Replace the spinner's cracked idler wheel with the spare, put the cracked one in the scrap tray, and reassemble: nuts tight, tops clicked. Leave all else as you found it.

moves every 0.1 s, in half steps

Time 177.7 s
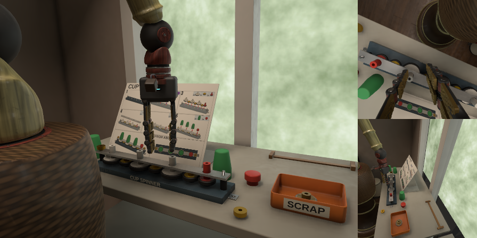C512 R488553415499600500400499506044e446392390

R581498432499442498500
R579498432499442498500
R579498432499440498500
R579500432499440498500
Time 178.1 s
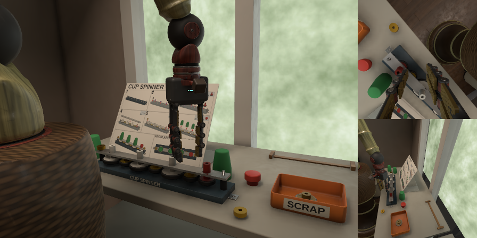C512 R506553400499600500407499462044e455394384

R579500432499442498500
R579498432499442498500
R578500433499442498500
R573518436499442498500
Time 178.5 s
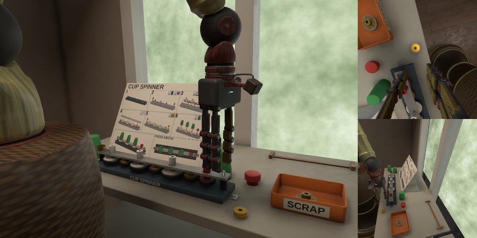C512 R523554386499600501432500427044e464398378

R565540444499442498500
R542568463499442498500
R520584481499446498500
R504576493499458498500
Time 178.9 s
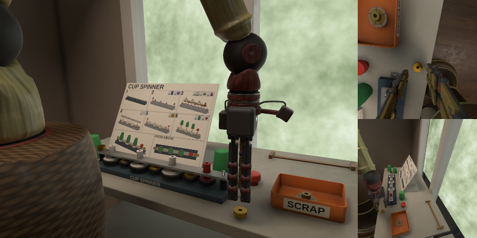C512 R531569379499600500467500406044e478408375

R499552498499470498500
R496526499499484498500
hold
hold
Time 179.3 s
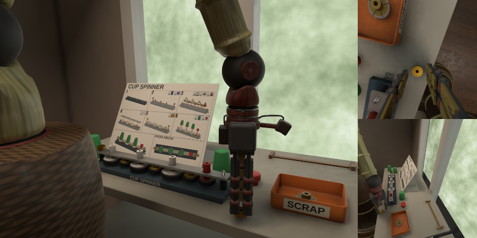C512 R531574379500600500477499403044e482413375

hold
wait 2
R496498501
hold
hold
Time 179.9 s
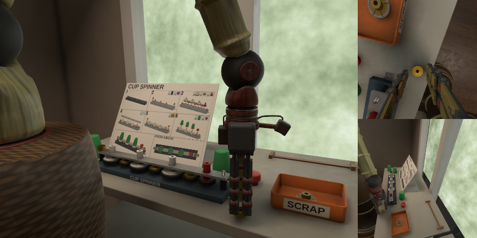C512 R531574380500600499477499403044e482413375

R498496499
hold
R498498499
R498504499
R496512499
R496512499
